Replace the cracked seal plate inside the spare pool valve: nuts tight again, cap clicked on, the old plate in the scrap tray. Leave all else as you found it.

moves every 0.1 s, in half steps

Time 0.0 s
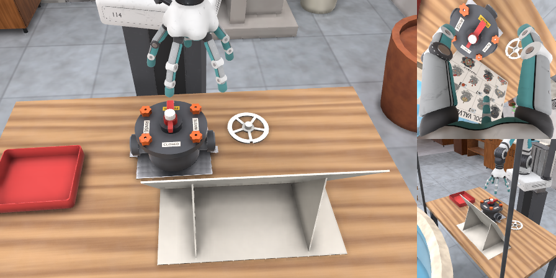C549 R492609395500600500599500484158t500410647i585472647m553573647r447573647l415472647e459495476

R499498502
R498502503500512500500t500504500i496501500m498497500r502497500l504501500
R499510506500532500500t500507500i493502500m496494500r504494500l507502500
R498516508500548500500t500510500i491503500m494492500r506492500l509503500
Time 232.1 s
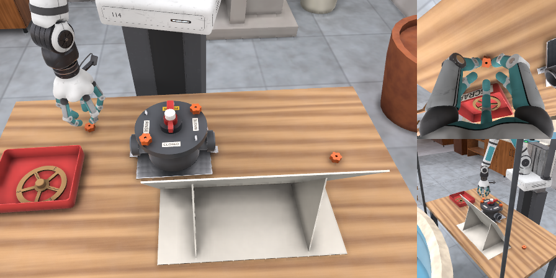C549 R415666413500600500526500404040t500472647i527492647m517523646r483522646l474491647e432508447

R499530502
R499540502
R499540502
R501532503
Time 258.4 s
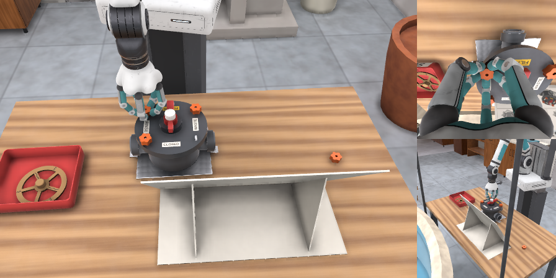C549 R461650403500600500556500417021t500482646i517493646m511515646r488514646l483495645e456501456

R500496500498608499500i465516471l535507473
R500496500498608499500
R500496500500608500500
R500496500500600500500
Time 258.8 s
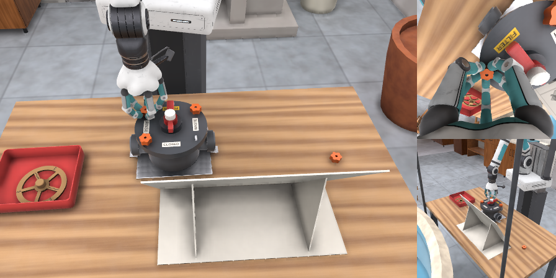C549 R461650403500600500480500402021t500482646i517494646m511515646r488514646l483495645e456501456

R498496499498586499500
R498494499498574499500
R498494499498570499500
R498496499500572500500i466516471r525472471l535506473
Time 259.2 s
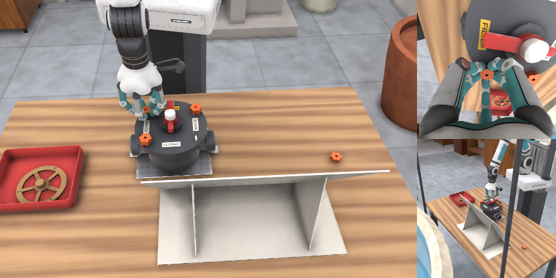C549 R461650403500600500432500427021t500482646i517494646m511515646r488514646l483495645e456501456

R498496499500572500500
R498494499498570499500
R498494499498570499500
R498496499500572500500
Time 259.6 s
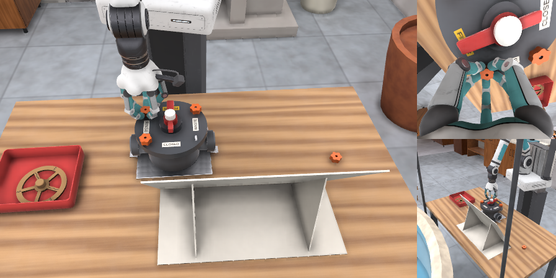C549 R461650403500600500404500471021t500482645i517493646m511515646r488515646l483495645e456501456

R498494499500572500500
R498494499500572500500
R498494499498572499500i466518470l535504473
R497494498498572499500
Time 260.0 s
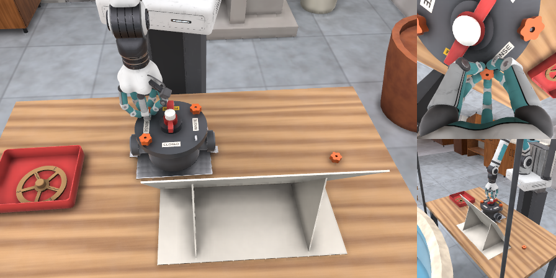C549 R461650403500600500403500522021t500483645i516490646m515513646r492516646l483498645e456501456

R497494498500572500500i467522470m473472470r520469471l535500473
R497494498500572500500i468524471r518468472l535497474
R497494498499572502500t500526482i468526470m470475470r516467472l535495474
R497494498499562502500i469527470m469475470r515467472l536494474
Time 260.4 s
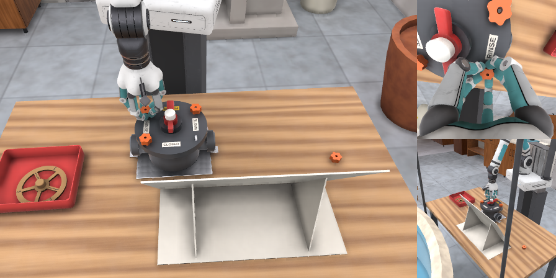C549 R461650403500600500426500567021t500483645i516489646m516512646r494517645l483499645e456501456

R497494498498544499500i469528470l536493474
R499498502500488500500m468476470r514466472l536491474
Rt501526482i469529469
hold
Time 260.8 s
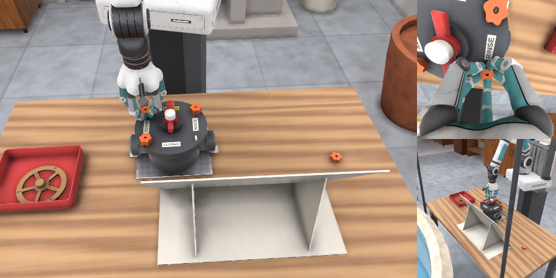C549 R461650403499600500424500565021t500483645i517490646m514513646r491516646l483497645e457501456

Rt501526482i469529469m469475470
Rt501526482r516467471l537492473
Rt501518489i473519478m479480481r513477483l527496483
Rt500504498i494505497m494495497r503494497l507499497
Rt500499500i500500501m500500501r499500500l500499500
R498498503i501500500m500501500l500499500
Rt500499499r499500499l500499499
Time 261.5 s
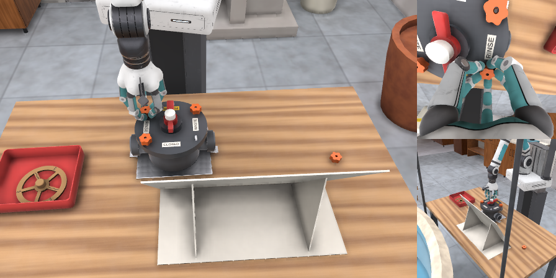C549 R461650403499600500425500566025t500480646i518489647m516514647r490518647l481498646e457501456

Ri501501499m499501499l500499499
Rt500497499i503500499m501503499r498502499l497498499
Rt500495500i506502499m501505499r496504500l495496500
Rt500494501i507503500m500507500r495503501l494495501
Rt500497502i505503501m499504501l496496502
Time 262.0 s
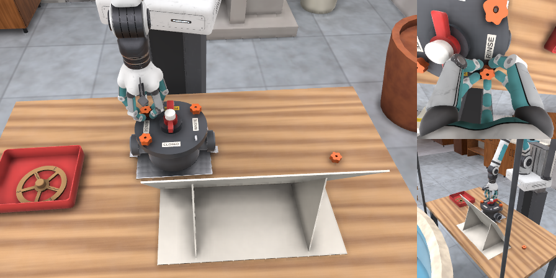C549 R461650403499600500425500566034t500476645i523490646m517519646r487521646l477494645e457501456

Rt500499501i502501501
hold
Ri499500500
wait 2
R499478502500488500500
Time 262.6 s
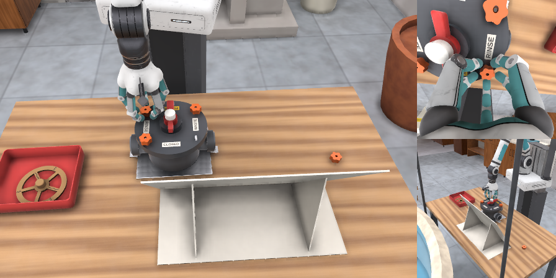C549 R461650403499600500424499565036t500475646i525492646m516521647r485521647l475492647e457501456

R502454501500476500500t500498500i501500500m500502500r499501500l499500500
R516438500500466500500i502500500m501502500
R536434498500458500500t500498500r499501500
R565440493501448498500r499501500
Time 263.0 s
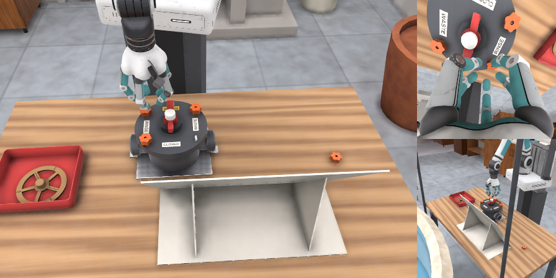C549 R467637403499600499409500542039t500473646i526492646m516523647r484522647l474492647e457497467

R591454489501442498500
R608474488500438500500
R618488487500434500500
R621498485501432498500
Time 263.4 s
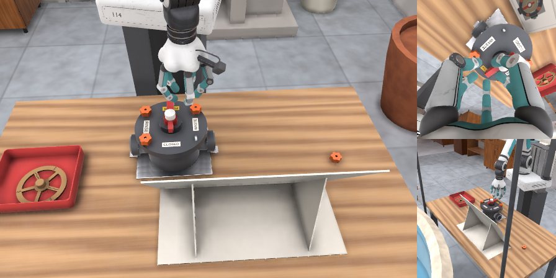C549 R490632400499600499400499497040t500472646i527492647m517523647r484523647l474492647e462497468

R621506485501434498500
R621514485501434498500
R622518487501434498500
R620522486502432497500
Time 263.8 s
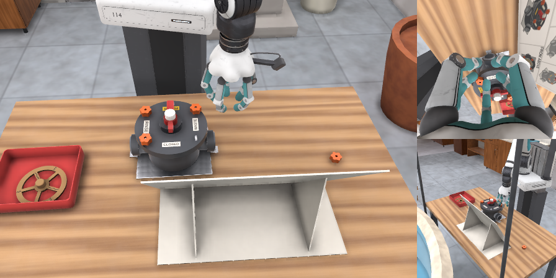C549 R517635396499600500413499450040t500472646i527492647m517523647r484523647l474492647e473502459

R620526486500432496500
R619530485499434497500
R618532487499434497500
R618534487499432497500
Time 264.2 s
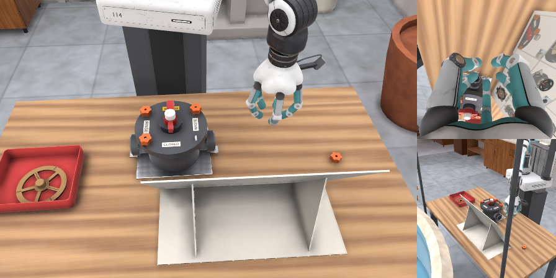C549 R542641393499600500448500415040t500472646i527492647m517523647r484523647l474492647e488511451

R618536487499432497500
R616540486499434497500
R615542488501434498500
R613546487498434499500
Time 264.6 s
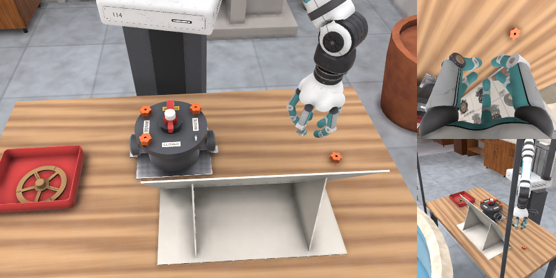C549 R567650390499600500495500400040t500472646i527492647m517523647r484523647l474492647e503525445

R610550487498434499500
R598552489499440497500
R580552492499448497500
R547544496499464497500
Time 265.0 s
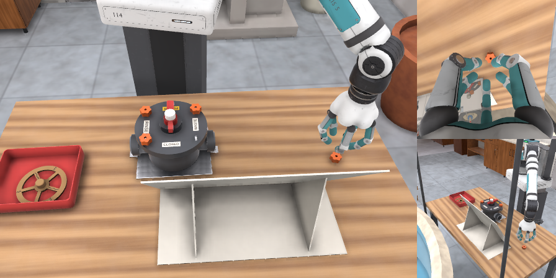C549 R587661388499600500536500407040t500472646i527492647m517523647r484523647l474492647e517543441

R520532498499480497500
R503516499
hold
hold
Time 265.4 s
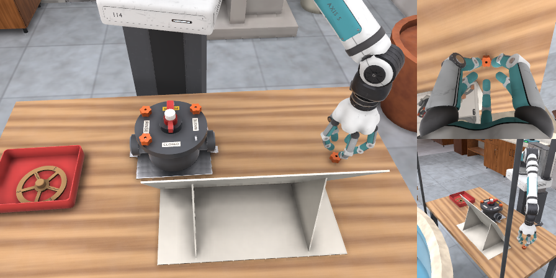C549 R588665387501600500541500409040t500472646i527492647m517523647r484523647l474492647e519548440

hold
hold
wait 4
R498514503t500501500i499500500m499499500r500499500
R498530503
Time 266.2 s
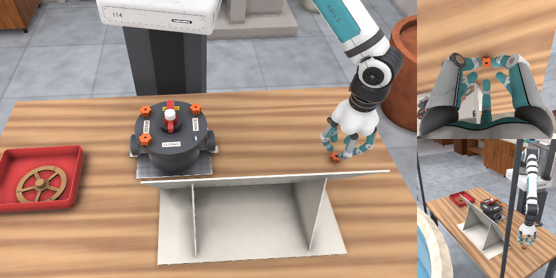C549 R588666387501600500541500409040t500472646i527492647m517523647r484523647l474492647e519548440

R497540501
R498540499
R499534502
R498524503t500501500i499500500m499498500r501499500l502500500
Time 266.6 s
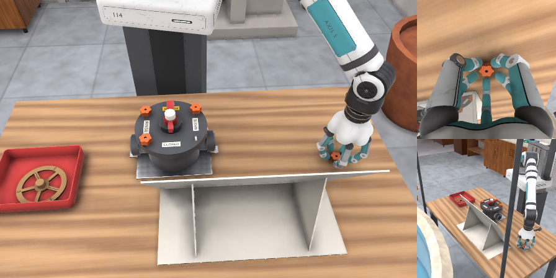C549 R588675387500600500541500409038t500473646i526492646m516522647r484522647l474492647e520554438

R498514503t500505500i495501500m497495500r503496500l505502500
Rt500508500i492503500m495493500r505493500l509503500
R499500502t500510500i490503500m496495500r506492500l505502500
R499498502499500502500t500505500i495502500m496495500r503496500l506502500
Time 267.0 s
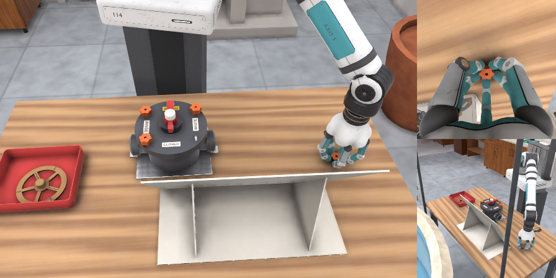C549 R588677387500600500541500409025t500481647i520494648m512517648r488516647l480494647e521555438

Rt500501500i498501499m498498499r501499499l503501499
R499500502500500500500t500508495i488504493m492488493r508490493l514504493
Rt500516490i478507485m486480484r514481485l524507484
Rt500521487i471509480m482475479r518476480l530509479
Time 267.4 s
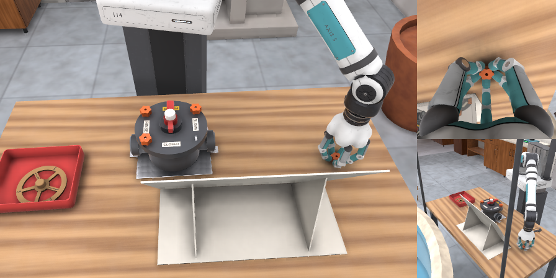C549 R588677387500600500541500409021t500482646i518495646m511515646r489515646l482495646e521556438

R496496502
R495482501500494500500r517478482
R487466502500484500500i473507482m482477481l528507481
R467452501500464500500
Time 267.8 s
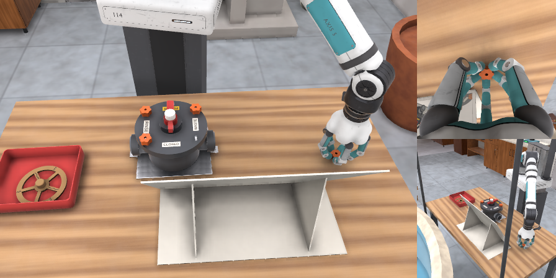C549 R586673387500600500548500412021t500482646i518495646m511515646r489514646l482495646e520553439

R440444499500444500500
R416442496500426500500
R400442496500414500500
R391444495500410500500
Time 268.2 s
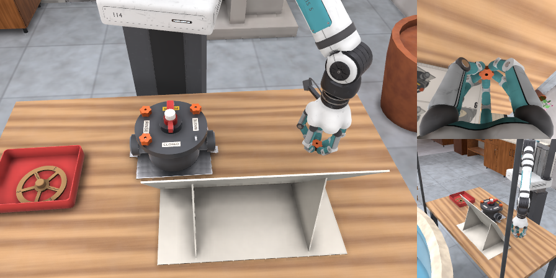C549 R568661386501600500588499452021t500482646i518495646m511515646r489514646l482495646e510536439

R388448495499410502500
R390452496501410503500
R393456496501412503500
R391458495499412502500i472506481r518479482l529506480
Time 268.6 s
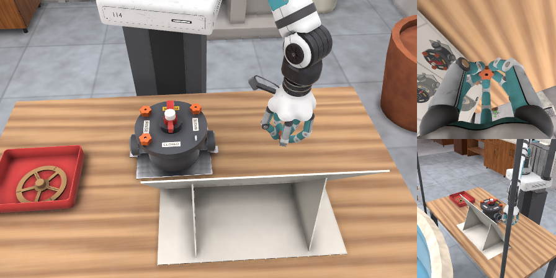C549 R545651385501600500599499515021t500482646i518495646m511515646r489514646l482495646e496521442

R391460495499412502500
R390462496501414503500
R388464495501414503500
R389466494499414502500
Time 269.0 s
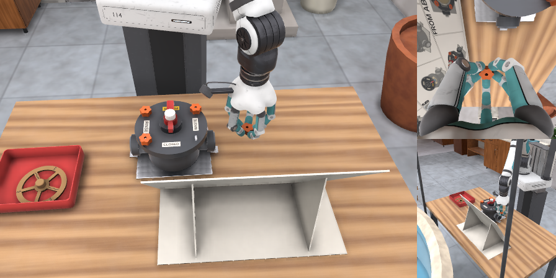C549 R522644383500600500571500571021t500482646i518495646m511515646r489514646l482495646e483512445

R391470495500416500500
R394476497502418501500
R397484496499420502500
R413496497499432502500
